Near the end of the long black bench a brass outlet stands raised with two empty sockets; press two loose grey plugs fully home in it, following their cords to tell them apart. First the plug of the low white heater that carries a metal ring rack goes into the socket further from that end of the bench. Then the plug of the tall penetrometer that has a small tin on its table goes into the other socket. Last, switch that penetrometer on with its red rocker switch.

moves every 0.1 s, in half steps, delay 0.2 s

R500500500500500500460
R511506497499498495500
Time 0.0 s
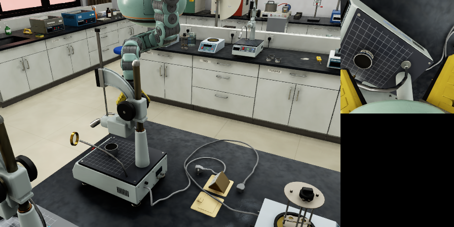C527 R455636541500600499596501529087e458580582

R526514495496498484500e513528501
R547524491493494473500e521540501
R566534491491490464500
R587540487489484461500
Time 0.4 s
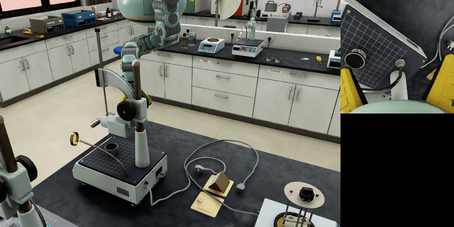C527 R461639540511599496595491531078e461585582

R601542484486476461500e518538494
R608538479484468465500e519538488
R613530479483462471500
R609520477481456477500
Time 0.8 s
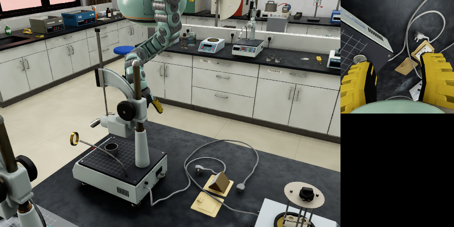C527 R479648537537593492584471546050e464591582

R603514476481452481500
R596508476482452487500
R591502473482450491500
R585498467480450495500
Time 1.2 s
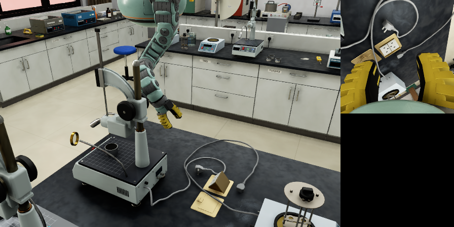C527 R502653532554584497558466574048e469600575

R581494462480450498500
R577492458481450500500
R576488452480450502500
R573484448482450503500
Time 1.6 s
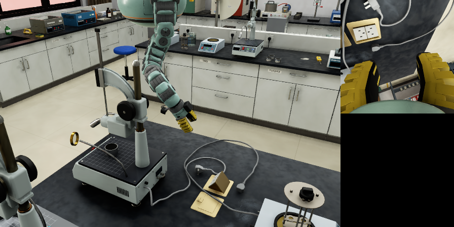C527 R521653525556582507525475594048e476604562

R571482447482450506500
R572476443481450508500
R572474443482450510500
R572468443481450512500
